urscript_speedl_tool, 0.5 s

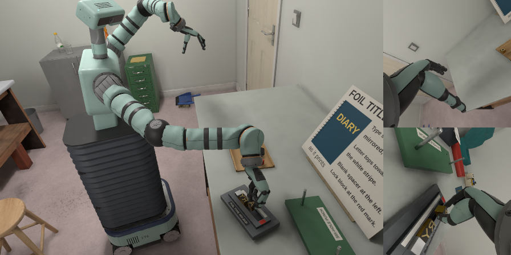R 125 643 513, -33 93 -18, 45 -2 -89, 7, tips 14 26 104, 14 53 106, 6 38 52. L -26 363 1192, 0 100 0, -96 0 -28, 81, tips 13 10 103, 18 -89 104, 3 -90 105. Base. Camera 1554, -6 56 83, 100 10 0

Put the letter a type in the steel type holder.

speedl(in_tool([0.002, 0.000, 0.018, 0.01, -0.13, -0.01]), a=5) # right
rq_move(255) # right
set_thumb([0.000, 0.000, 0.000]) # right
set_index([0.000, 0.000, 0.000]) # right
set_middle([0.000, 0.000, 0.000]) # right
speedl(in_tool([0.000, 0.000, 0.000, 0.00, 0.00, 0.00]), a=5) # left
rq_move(0) # left
set_thumb([0.000, 0.000, 0.000]) # left
set_index([0.000, 0.000, 0.000]) # left
set_middle([0.000, 0.000, 0.000]) # left
set_base([0.000, 0.000, 0.000])
